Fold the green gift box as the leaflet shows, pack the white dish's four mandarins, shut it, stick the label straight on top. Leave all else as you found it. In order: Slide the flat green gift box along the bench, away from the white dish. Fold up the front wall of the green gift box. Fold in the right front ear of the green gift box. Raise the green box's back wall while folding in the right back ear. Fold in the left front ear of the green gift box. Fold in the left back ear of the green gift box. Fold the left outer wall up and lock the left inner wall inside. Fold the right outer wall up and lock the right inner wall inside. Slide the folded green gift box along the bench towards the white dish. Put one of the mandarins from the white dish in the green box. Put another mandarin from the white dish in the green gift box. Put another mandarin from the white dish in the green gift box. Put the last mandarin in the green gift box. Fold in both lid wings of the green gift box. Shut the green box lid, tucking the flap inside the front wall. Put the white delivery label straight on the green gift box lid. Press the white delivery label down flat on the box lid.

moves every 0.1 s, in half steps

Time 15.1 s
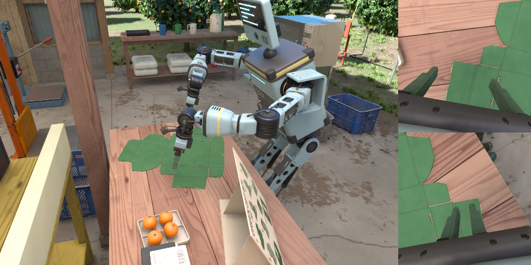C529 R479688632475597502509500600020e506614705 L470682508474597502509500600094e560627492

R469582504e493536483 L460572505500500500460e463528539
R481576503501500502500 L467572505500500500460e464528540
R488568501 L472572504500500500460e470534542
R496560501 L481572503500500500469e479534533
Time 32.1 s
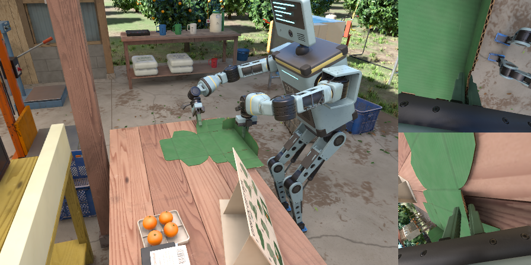C529 R501703629518571432482571568009e552644708 L563704602500600501596500526002e590628531

R500508500 L501508502
hold
R499506506
hold
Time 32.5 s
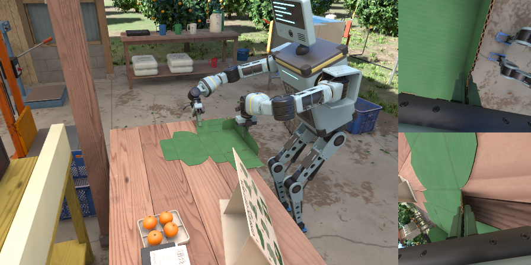C529 R501704629518570431482572567002e553645708 L563704602499600500596501526002e590628532

R499506506
hold
hold
R505496504509496513504e496478519
R512488504516490528500
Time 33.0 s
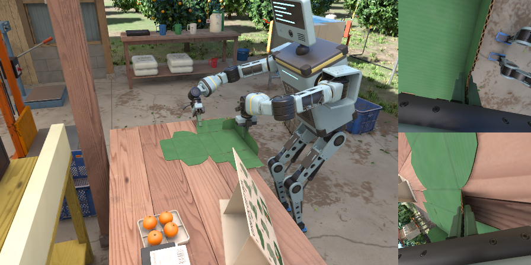C529 R501703629516571432479570568002e553643710 L563704602499600500597501526002e590628532

R521482506518488534500
R525480505515488533500 L500502500499500498500
R528482503515488533504
R533486502515490533500 L496500498
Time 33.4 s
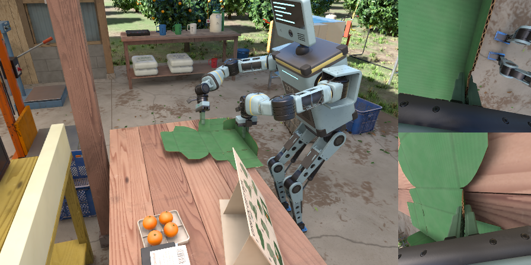C529 R505700630499581442460553575004e553635720 L563704602500600501597499525002e590628532

R538490503517492532504
R543496503517492532500e501456519
R545500503515492531500
R549506506515494531504
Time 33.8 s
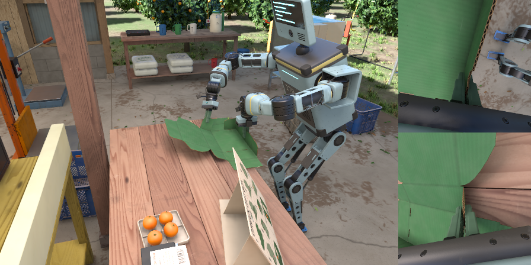C529 R511697631478584451448533579005e554626725 L564704602501600501597498524002e590628532

R552518509515494531500
R552528509515494531500
R550542510517496529500
R544552512517498529500
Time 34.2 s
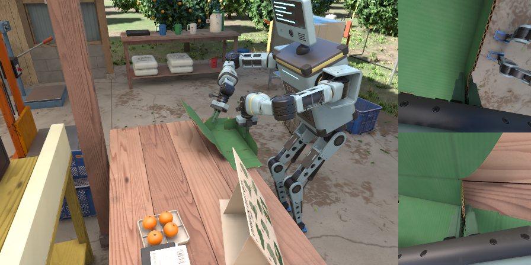C529 R521698632458580457441512580006e555628728 L564704602501600501597499524003e590628532

R527554508509500525500
R512550507503500519500e505542497
R501534504502500511500e501522494
R498520504505500504504
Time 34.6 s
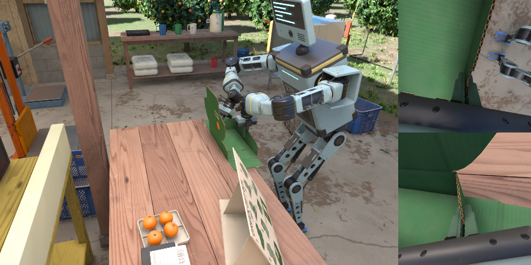C529 R525705633447573457440503580003e556636729 L563704602500600500597500525003e590628532

R497514502
R497514502505500504504
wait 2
L498502497500498500522
hold
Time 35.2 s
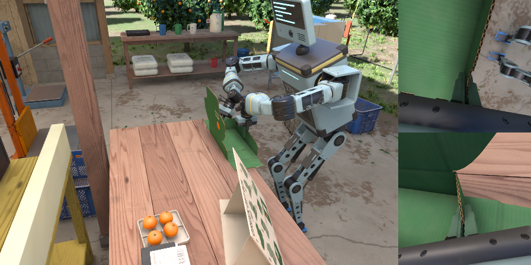C529 R525705633447573457440503580003e556635728 L563704602500600500597500525005e590628532

hold
hold
L500496493
L508470466
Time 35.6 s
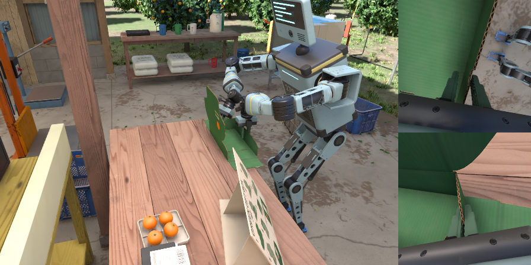C529 R525705633447573457440503580003e556635728 L563704602500600500597500526024e590628531

L516444437500498500494
L522434421502494499500e550452426
L525440421503490498490e556458429
L525456436508480494500e558474435
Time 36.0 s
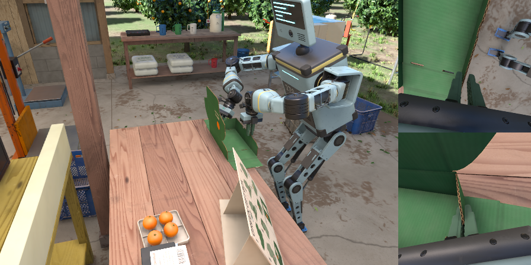C529 R525705633447573457440503580003e557635729 L567691586500600502596500529009e600620517

L526476449512470492491
L537496454513466491500
L544508454513464491500
L539524455513464491500
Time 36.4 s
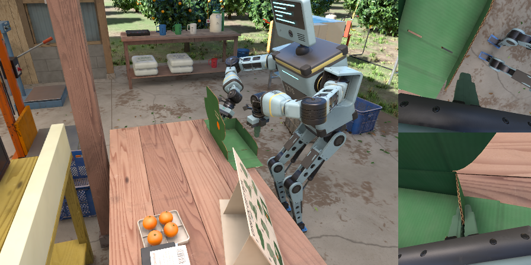C529 R525705633447573457440503580003e556635729 L575689575504599512586490551000e613620505

L528538460513464491500
L517556467513466491500
L508564476513466491500
L492558484513464491500
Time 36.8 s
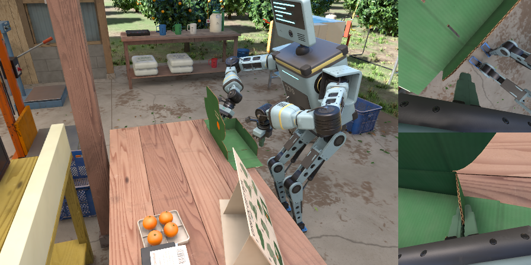C529 R525705633447573457440503580003e557635729 L579699568506597523568479570000e624627498

L473544489514464493500e507520500
L452524489513466494500
L437508492513466494500
L431502498514464493500
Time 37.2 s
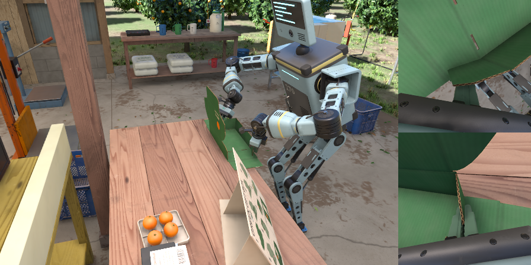C529 R525705633447573457440503580003e557635728 L570705566504594534547468582000e624630499

L435500507513464491500
L441500523512464492500
L448500537513464494500
L457500548513464494500e473508518
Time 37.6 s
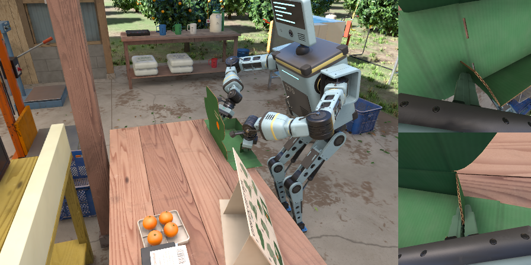C529 R525705633447573458440503580003e556635728 L558705571499590544521457588000e618634503

L469502554513464494500e475506517
L482502560514466493500e484508513
L495502558514466493500
L505500547513464494500
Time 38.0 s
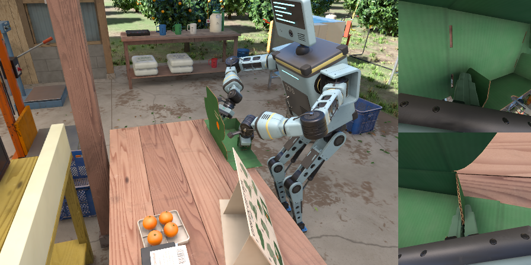C529 R525705633447573458440502580003e557635728 L554705583492585552495448585000e614635506

L515500538513466494500
L533500531509478496500
L543502529505490497500
L531502518502496499500
